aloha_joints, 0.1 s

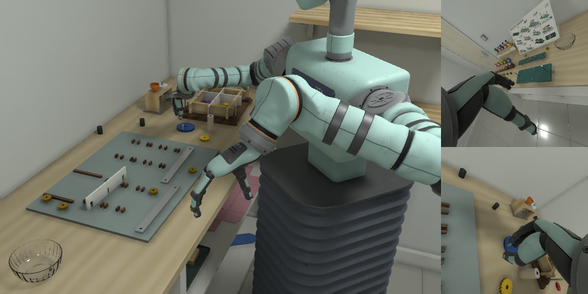R joints -21 57 20 123 75 -138 149, 245 -567 108, -2 -5 -100, -6 -100 5, 20, tips 13 23 104, 17 56 105, 3 55 105. L joints 71 87 -42 113 108 -94 74, 484 315 361, 0 0 -100, -100 0 0, 81, tips 13 10 103, 18 -89 104, 3 -90 105. Torso joints 295. Base. Camera 773 913 828, -37 -79 -48, -91 42 2
[1.231, 1.527, -0.732, 1.974, 1.885, -1.639, 1.285, 1.00, 0.013, 0.010, 0.103, 0.018, -0.089, 0.104, 0.003, -0.090, 0.105, -0.374, 1.001, 0.351, 2.155, 1.311, -2.409, 2.595, 0.25, 0.013, 0.023, 0.104, 0.017, 0.056, 0.105, 0.003, 0.055, 0.105, 0.295, 0.000, 0.000, 0.000]

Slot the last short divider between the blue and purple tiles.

[1.231, 1.528, -0.732, 1.975, 1.886, -1.638, 1.285, 1.00, 0.013, 0.010, 0.103, 0.018, -0.089, 0.104, 0.003, -0.090, 0.105, -0.222, 1.028, 0.213, 2.155, 1.353, -2.461, 2.632, 0.25, 0.013, 0.023, 0.104, 0.017, 0.056, 0.105, 0.003, 0.056, 0.105, 0.294, 0.000, 0.000, 0.000]
